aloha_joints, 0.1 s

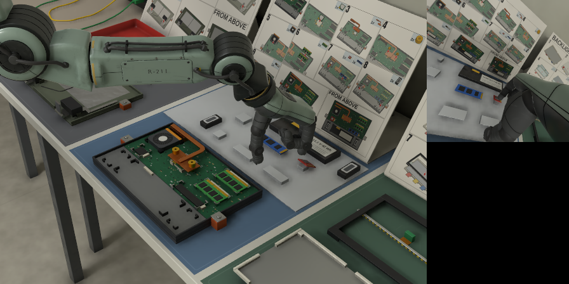R joints 13 27 62 12 -57 -21, 730 -95 52, -6 0 -100, 99 8 -6, 49, tips 19 9 149, 19 103 150, 8 52 90, -13 48 79. Torso joints 767. Base. Camera 351 -1024 790, 21 79 -58, 96 -27 -3
[0.225, 0.471, 1.077, 0.205, -0.999, -0.369, 0.43, 0.019, 0.009, 0.149, 0.019, 0.103, 0.150, 0.008, 0.052, 0.090, -0.013, 0.048, 0.079, 0.767, 0.000, 0.000, 0.000]

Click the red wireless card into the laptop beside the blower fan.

[0.201, 0.522, 0.988, 0.165, -0.948, -0.308, 0.43, 0.020, 0.009, 0.149, 0.019, 0.103, 0.150, 0.008, 0.052, 0.090, -0.013, 0.048, 0.079, 0.767, 0.000, 0.000, 0.000]
